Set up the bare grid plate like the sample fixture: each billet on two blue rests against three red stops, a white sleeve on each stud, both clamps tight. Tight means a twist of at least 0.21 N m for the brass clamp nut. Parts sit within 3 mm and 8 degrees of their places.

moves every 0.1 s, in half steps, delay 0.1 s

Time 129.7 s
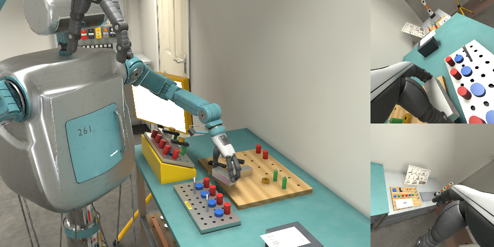C522 R463528398500600500584500445096t515488623i521606624m504606625e399536399 L527667548500600500447501585091t515506624i523399626m506401625e472606627

L414502496501532503500t501456499m500521499
L442518498499524502500
L471530500500516500500
L491522500
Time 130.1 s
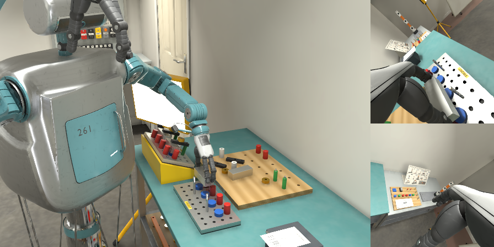C522 R462528398500600500584500445096t515488623i521606624m504606625e399536399 L511670547500600500466501594091t514506624i524399626m507401625e469603630

L500508500
hold
hold
L500498500499498502500
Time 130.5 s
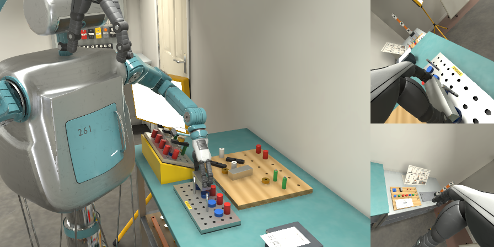C522 R463528398500600500584500445096t515488623i521606624m504606625e399536399 L511672547500600500468500595091t514506624i524399626m507401625e469603629

L498500499497498503500
L498510499
L500520500
L503522499
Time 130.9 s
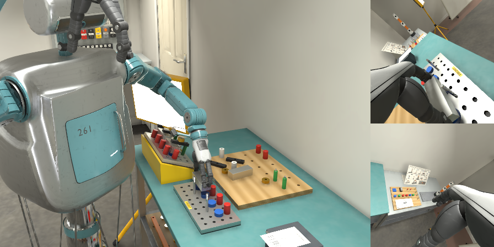C522 R463528398500600500584500445096t515488623i521606624m504606625e399536399 L511674547499600498467501594091t514506624i524399626m507401625e469604629

L503518499
L504512502
L505506502
L504502502
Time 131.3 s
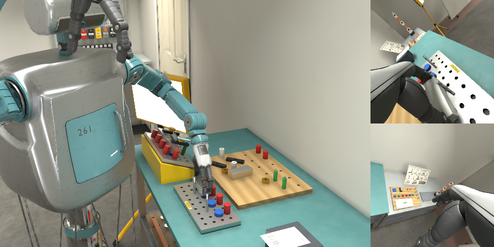C522 R463528398500600500584500445096t515488623i521606624m504606625e399536399 L511677547499600498467501594091t514506624i524399626m507401625e469606628

hold
L500500500
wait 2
Lt501478502i499510502m500511500
Lt500501500i500499500m500501500
Lm500499500
